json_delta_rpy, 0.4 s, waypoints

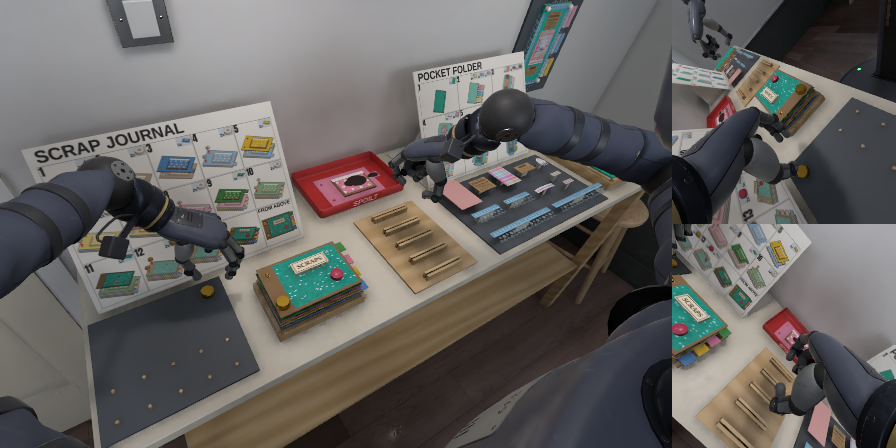R 488 -215 173, 0 0 -100, 96 26 0, 24, tips 17 20 106, 17 74 108, 7 44 74, -10 40 66, -22 39 60. L 544 170 89, -1 0 -100, 29 96 0, 38, tips 15 -20 124, 24 -73 125, 7 -74 125, -10 -41 66, -21 -39 59. Base. Camera 106 206 598, 61 -39 -69, -50 -86 6

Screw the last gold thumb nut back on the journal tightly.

{"right": {"position": {"x": 0.0, "y": -0.2, "z": -0.1}, "index": {"index_x": 0.0, "index_y": 0.0, "index_z": -0.1}, "middle": {"middle_x": 0.0, "middle_y": 0.0, "middle_z": 0.1}, "ring": {"ring_x": 0.0, "ring_y": 0.0, "ring_z": 0.2}, "little": {"little_x": 1.0, "little_y": -0.1, "little_z": 0.1}}, "left": {"position": {"x": 23.7, "y": 17.2, "z": -16.1}, "rotation": {"roll": 0.5, "pitch": -0.1, "yaw": 38.9}, "thumb": {"thumb_x": -0.4, "thumb_y": 0.3, "thumb_z": 0.2}, "index": {"index_x": 0.1, "index_y": 0.6, "index_z": 0.1}, "middle": {"middle_x": 0.0, "middle_y": 0.1, "middle_z": 0.0}, "ring": {"ring_x": 0.0, "ring_y": 0.0, "ring_z": 0.1}, "little": {"little_x": -0.5, "little_y": -0.1, "little_z": -0.8}}, "base": {"forward": 0.0, "left": -0.1, "turn_left": 0.0}}
